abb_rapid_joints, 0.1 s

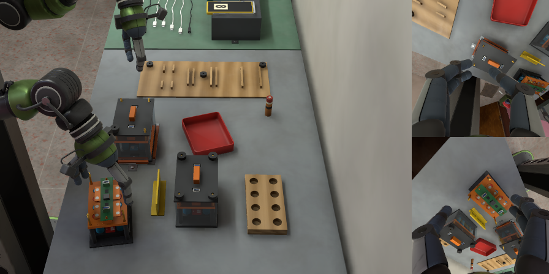R joints -7 -28 138 -18 -74 -153, 338 -221 173, 0 0 -100, -94 34 0, 106, tips 0 -62 145, 12 61 146, -12 61 147. L joints -5 -23 146 31 -96 137, 309 145 235, -1 1 -100, 52 -86 -1, 29, tips 0 24 145, 12 -23 146, -12 -23 147. Torso joints 783. Base. Camera 685 -898 1004, -14 71 -69, 98 19 0
T_ROB_R: MoveAbsJ [-7.2,-28.0,137.7,-17.8,-73.6,-153.3], vmax, fine, tool0;
T_ROB_R: g_MoveTo 105.9;
T_ROB_R: Set_thumb [0.0,-62.0,145.5];
T_ROB_R: Set_index [11.5,60.9,146.4];
T_ROB_R: Set_middle [-11.5,61.0,147.0];
T_ROB_L: MoveAbsJ [-5.1,-23.0,145.9,31.1,-96.3,137.4], vmax, fine, tool0;
T_ROB_L: g_MoveTo 29.2;
T_ROB_L: Set_thumb [0.0,23.6,145.3];
T_ROB_L: Set_index [11.5,-22.7,146.4];
T_ROB_L: Set_middle [-11.5,-22.8,146.6];
Set_torso [783.3];
Set_base [0.0,0.0,0.0];

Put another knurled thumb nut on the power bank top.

T_ROB_R: g_MoveTo 106.2;
T_ROB_R: Set_thumb [0.0,-62.3,145.4];
T_ROB_R: Set_index [11.5,60.5,147.2];
T_ROB_R: Set_middle [-11.5,61.3,146.9];
T_ROB_L: MoveAbsJ [18.4,-22.3,144.7,38.9,-105.1,123.2], vmax, fine, tool0;
T_ROB_L: g_MoveTo 29.1;
T_ROB_L: Set_thumb [0.0,23.5,145.2];
T_ROB_L: Set_index [11.5,-22.8,146.4];
T_ROB_L: Set_middle [-11.5,-22.9,146.6];
Set_base [0.0,0.1,0.0];
